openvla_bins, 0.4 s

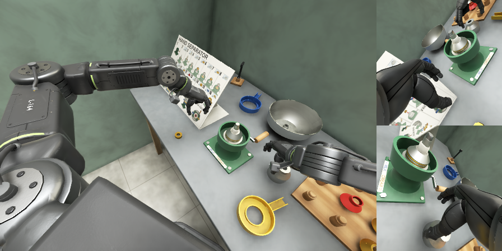R 279 117 514, 0 64 77, 10 -77 63, 69, tips 13 -2 104, 20 81 105, 5 80 105, -8 33 55, -18 33 50. L 36 -54 583, 0 64 77, -98 17 -13, 46, tips 12 -10 105, 20 -68 105, 5 -69 105, -8 -34 55, -18 -33 50. Base. Head 28 50. Camera 1339, 0 -64 -77

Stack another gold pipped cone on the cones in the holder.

129 135 137 128 128 128 221 128 128 128 128 128 128 128 128 128 128 128 128 128 128 128 128 128 128 128 128 128 147 128 128 128 128 128 128 128 128 128 128 128 128 128 128 128 128 128 128 128 128
